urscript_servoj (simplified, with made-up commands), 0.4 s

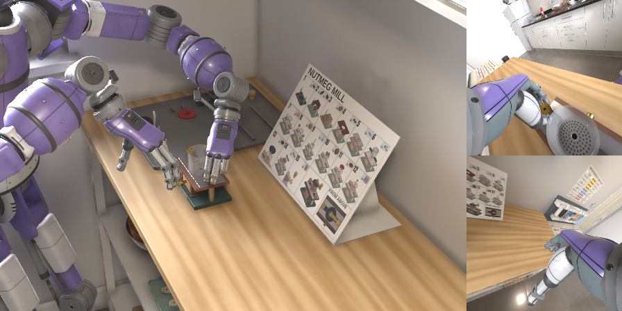R joints 89 50 -61 124 -122 95 -116, 457 -154 316, 0 0 -100, 100 0 0, 96, tips 15 -12 123, 21 106 124, 4 106 125, -13 107 122. L joints 73 54 -79 87 109 -56 -52, 442 192 89, -15 -4 -99, -30 95 0, 20, tips 15 -30 124, 24 -65 125, 6 -66 125, -10 -40 64. Torso joints 516. Base. Camera 1050 -1219 1120, -31 79 -54, 93 36 0
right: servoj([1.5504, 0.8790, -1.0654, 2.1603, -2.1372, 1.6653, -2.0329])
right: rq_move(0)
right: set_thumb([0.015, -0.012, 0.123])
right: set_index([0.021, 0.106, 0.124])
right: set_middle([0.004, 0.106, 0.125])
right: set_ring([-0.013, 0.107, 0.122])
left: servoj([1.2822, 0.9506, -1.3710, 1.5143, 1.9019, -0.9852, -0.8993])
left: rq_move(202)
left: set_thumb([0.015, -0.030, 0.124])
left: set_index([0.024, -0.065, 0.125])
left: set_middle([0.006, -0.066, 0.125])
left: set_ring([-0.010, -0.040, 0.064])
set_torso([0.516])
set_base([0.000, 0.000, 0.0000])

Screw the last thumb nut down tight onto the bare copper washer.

right: servoj([1.5493, 0.8793, -1.0664, 2.1613, -2.1382, 1.6651, -2.0323])
left: servoj([1.3843, 0.6624, -1.4081, 1.1239, 1.9607, -1.5257, -1.6181])
left: rq_move(241)
left: set_thumb([0.015, -0.039, 0.121])
left: set_index([0.023, -0.060, 0.124])
left: set_middle([0.006, -0.060, 0.123])
left: set_ring([-0.010, -0.041, 0.059])
